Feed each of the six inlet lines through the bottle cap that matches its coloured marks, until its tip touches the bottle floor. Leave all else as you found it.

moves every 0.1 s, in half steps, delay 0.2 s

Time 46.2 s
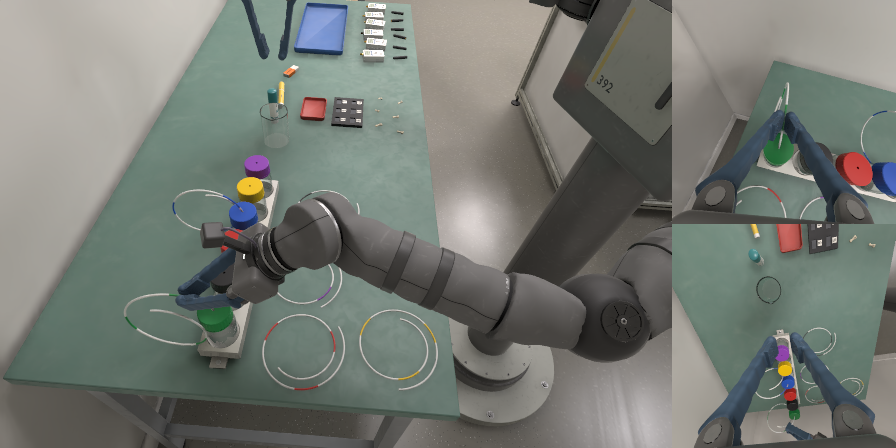C549 R473601448500600500600500493020e540559491 L450636327418557495494500600001e583605303

L512516503500502520500
hold
hold
L502504500
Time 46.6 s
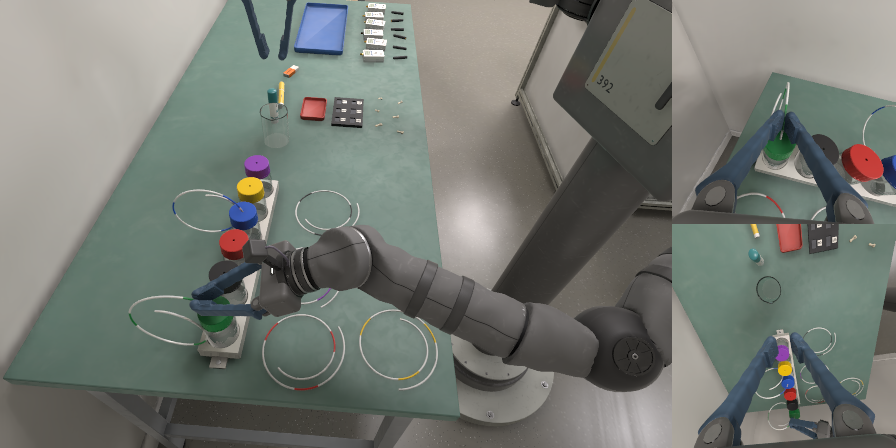C549 R473601448500600500600500493020e540559491 L452639328410543495495500600001e589613301

hold
hold
hold
L500504500500500500519
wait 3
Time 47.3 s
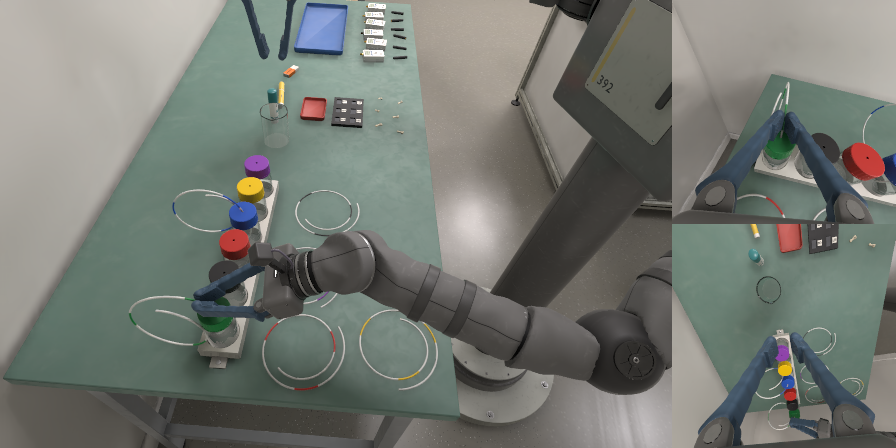C549 R473601448500600500600500493020e540559491 L453639328409542495495500600001e590613301

hold
hold
L506492501501498494500
L516482500501498486500
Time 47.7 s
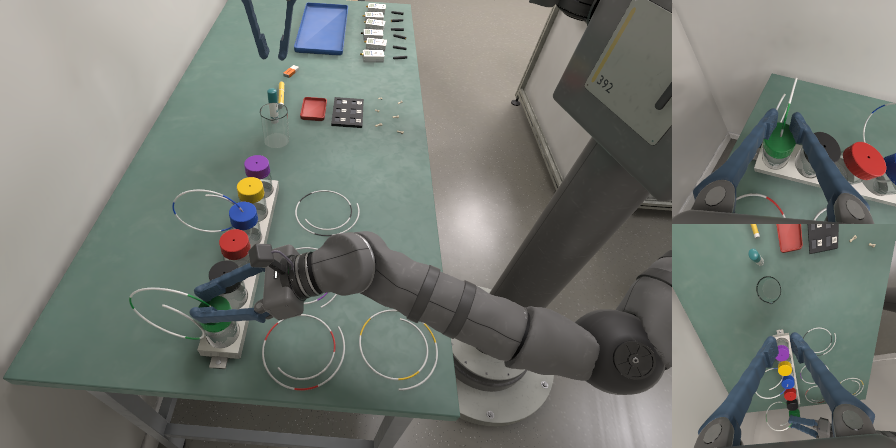C549 R473601448500600500600500493020e540559491 L453640328409542495495500600020e590613301

L526472501500500478500
L534466501501500472500
L532470503501500474500
hold
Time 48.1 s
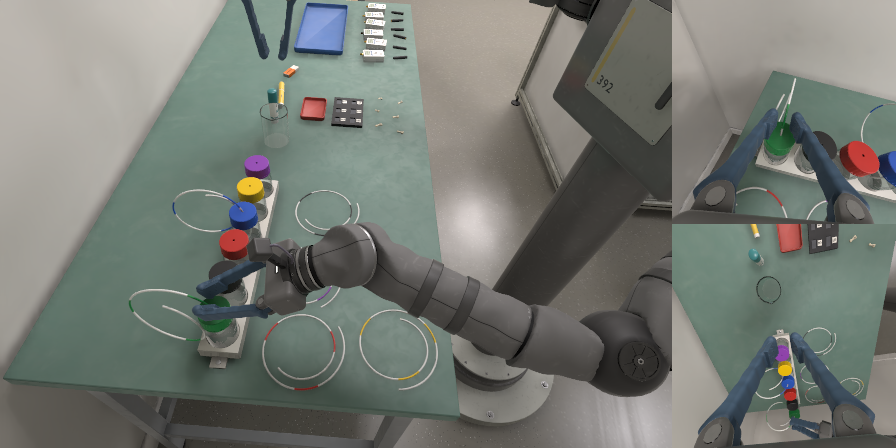C549 R473601448500600500600500493020e540559491 L455637328413549495494500600020e589609298

hold
L502500500
hold
hold
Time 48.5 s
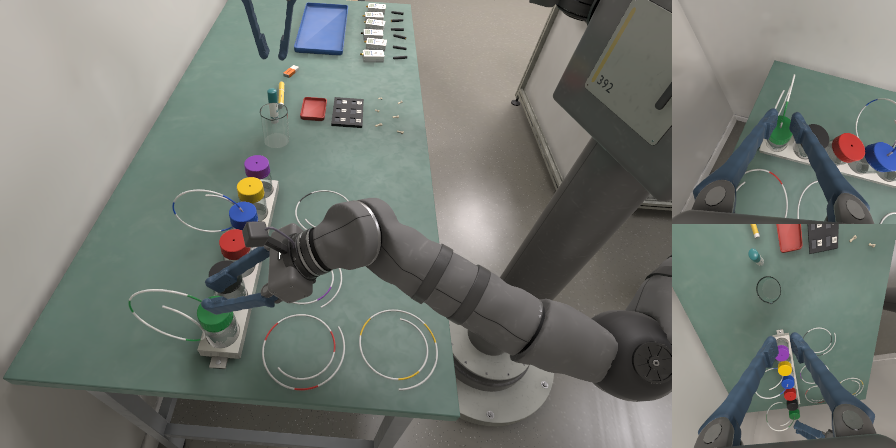C549 R473601448500600500600500493020e540559491 L459634328418557495494500600020e588607297

L535498489501494490493
L568498481502486480500
L597500472503478472500
L605508472505474468500
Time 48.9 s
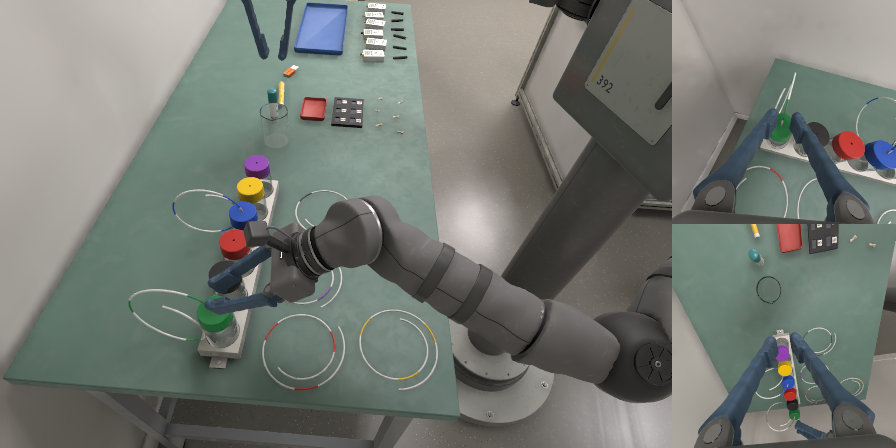C549 R473601448500600500600500493020e540559491 L463633327421560493491500600020e589606295

L611518475505472466500
L615524475508472465500
L619528476508472465500e522508482
L621532474510470463500
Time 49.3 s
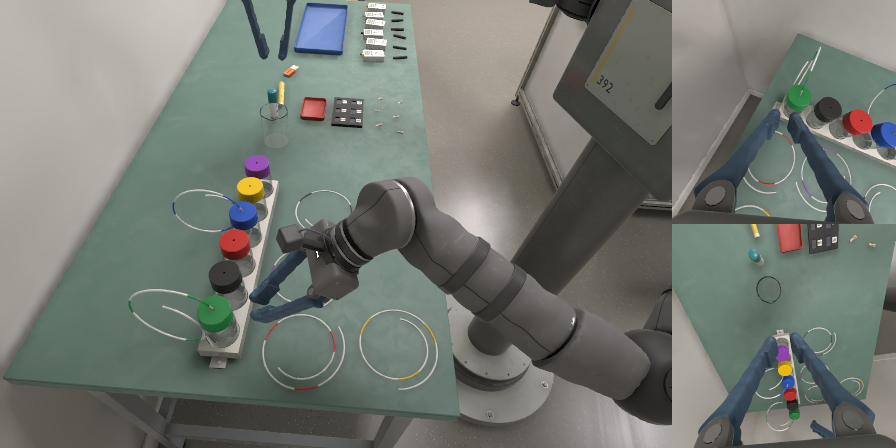C549 R473601448500600500600500493020e540559491 L484636322436575484474499597013e594607290

L625536476512468461500
L627536475514468461500
L629538477516468461500
L629542477518468462500
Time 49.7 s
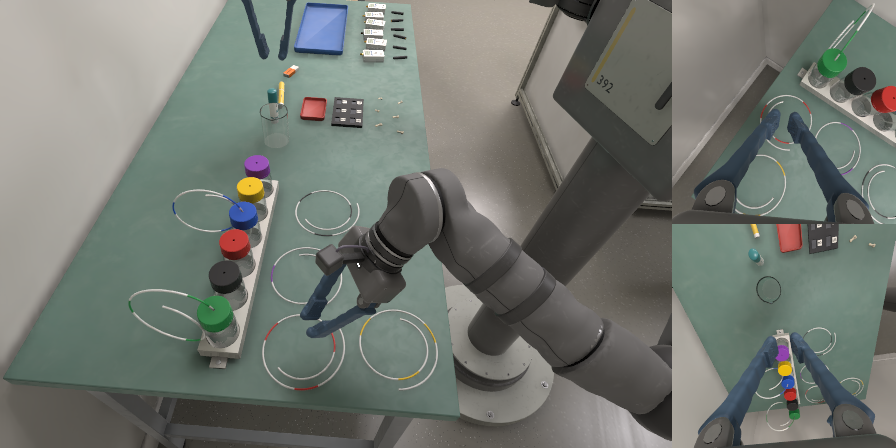C549 R473601448500600500600500493020e540559491 L502641319453586481460499592013e599608286

L629544479520468464500
L629546479522468464500
L631548479522468464500
L629550479524468466500
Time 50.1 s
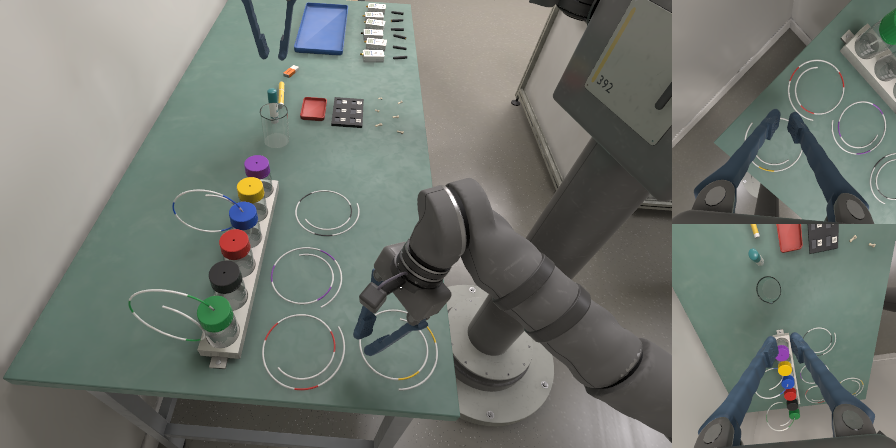C549 R473601448500600500600500493020e540559492 L524648315474595484444499583013e606606278

L618560482523468468500
L602570484523472472500e565512470
L569576491518478478500
L537574496514486485500
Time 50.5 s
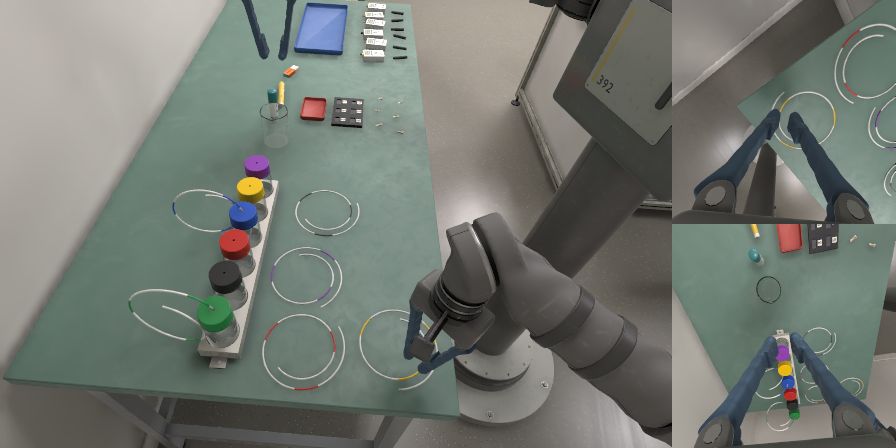C549 R473601448500600500600500493020e540559492 L546659312495600496429499570013e617605271

L514554499
hold
hold
hold
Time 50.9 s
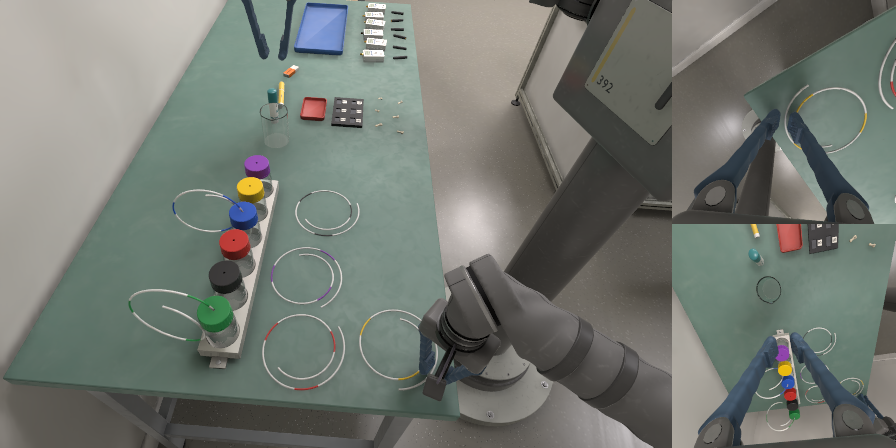C549 R473601448500600500600500493020e540559491 L549667312500600500426500567013e621610271

hold
L500506500
L500512500
L500518500
L498520500500496500487
L500516500500486500500
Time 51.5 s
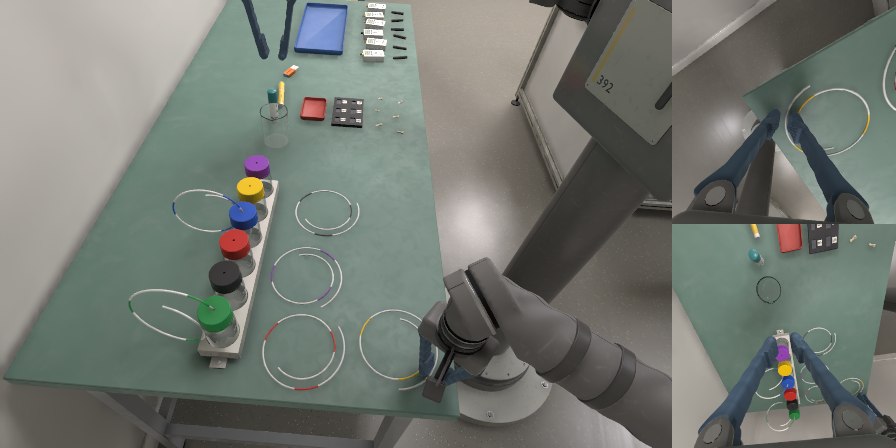C549 R473601448500600500600500493020e540559491 L549668312500600500426500567013e622610272

L500510500500472500500
L500504500500462500500
L500502500500458500500
L500502500500458500500
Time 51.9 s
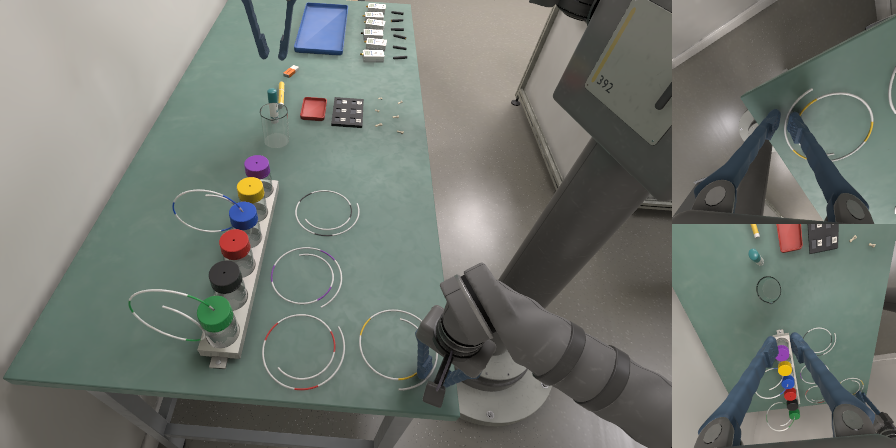C549 R473601448500600500600500493020e540559491 L549671312500600500420500559000e622611272

L502502502500458500500
L505502507500458500500
L511502513500458500500
L516502520500458500500
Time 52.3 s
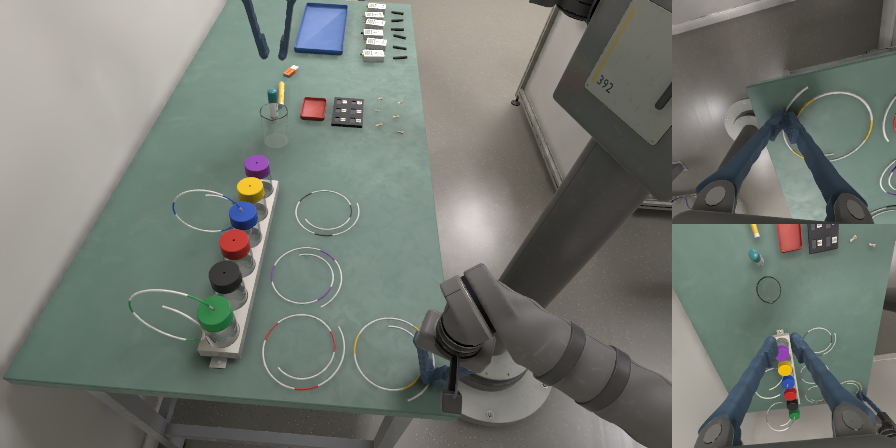C549 R473601448500600500600500493020e540559491 L549671312500600500407500538000e622610271

L518502522500458500500e502504500
L516502524500458500500
L514502524500462500513
L510500519500484500500
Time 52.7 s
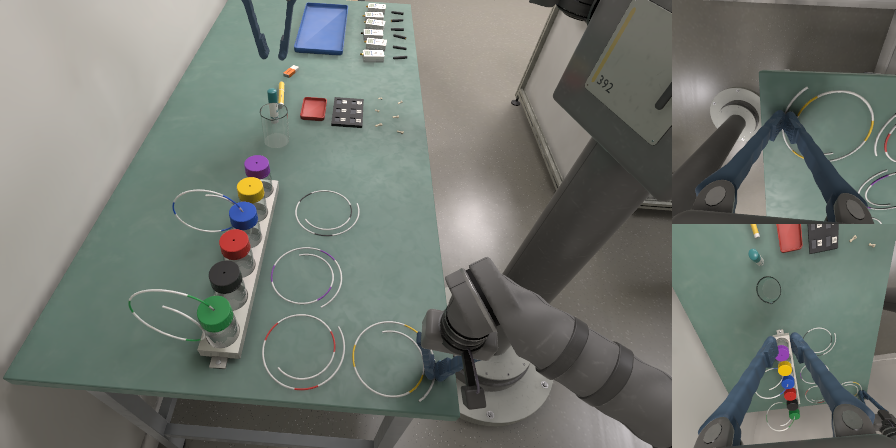C549 R473601448500600500600500493020e540559491 L551671315500600500401500514000e622610271

L505500511500510498500
L504502504500530498500
L506502501500536498500
L521502496500532500500
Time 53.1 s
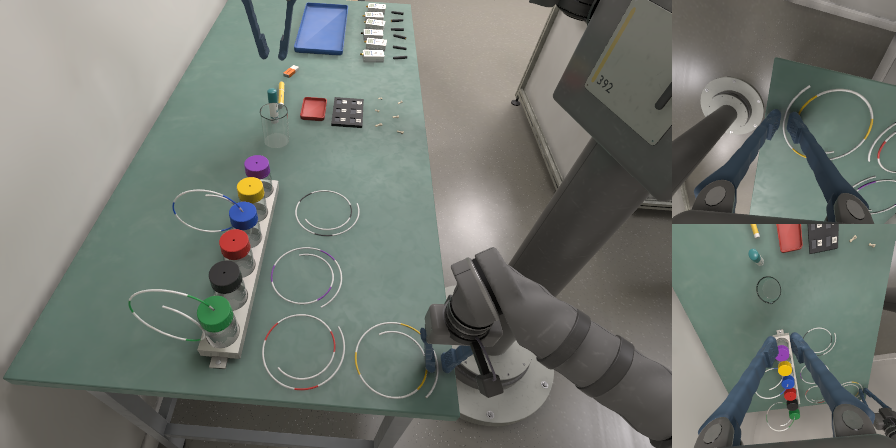C549 R473601448500600500600500493020e540559491 L552671318500600500400500506012e621610271

L539502488500524500500
L556502482500514500500
L562502480
L548502485
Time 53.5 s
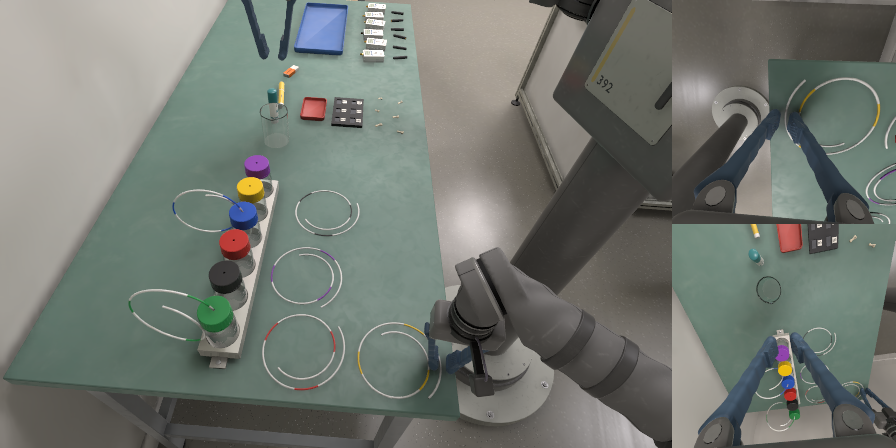C549 R473601448500600500600500493020e540559491 L557671317499600500403499524013e626609269

L529502493500502498500
hold
hold
hold
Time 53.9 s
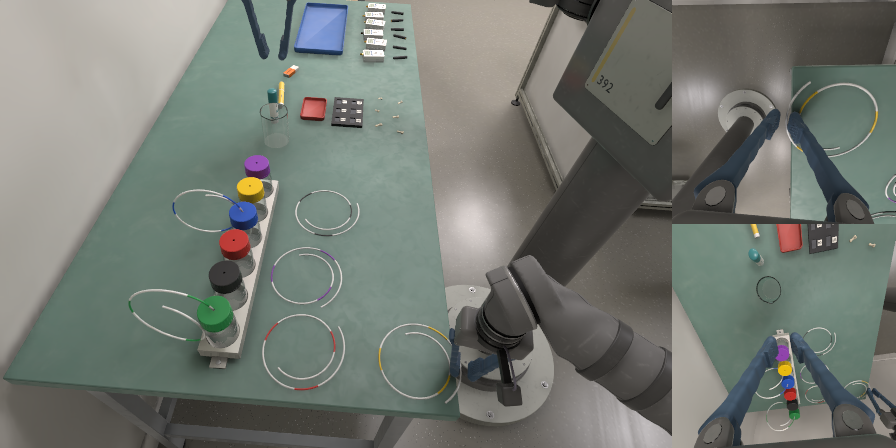C549 R473601448500600500600500493020e540559491 L563671315499600500403500525013e632608266

hold
L506502499500486500500
L512504499500474500500
L514504497500476500500
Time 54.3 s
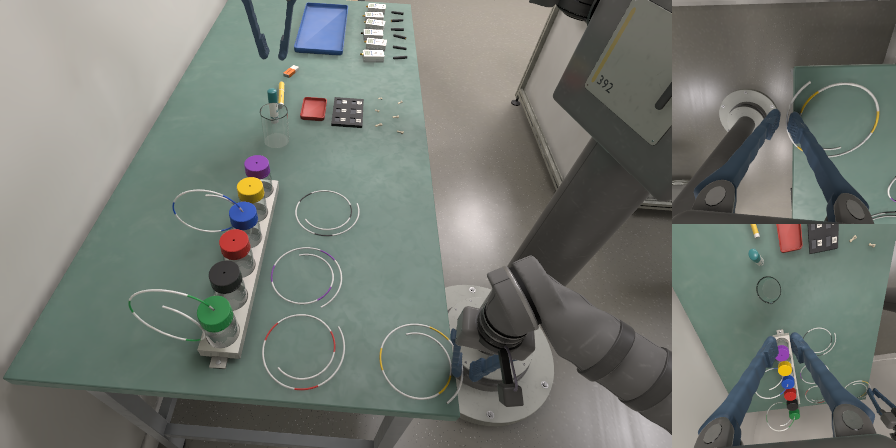C549 R473601448500600500600500493020e540559491 L564671315500600500403500524013e632607266

L512504497
L506506499
L502508500
hold
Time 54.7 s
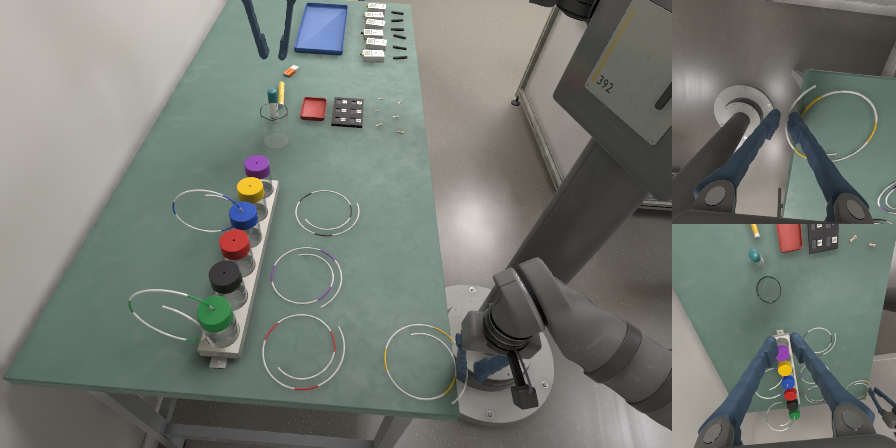C549 R473601448500600500600500493020e540559491 L566672314500600500401500514013e634607265

hold
hold
L500500500500498500487
hold
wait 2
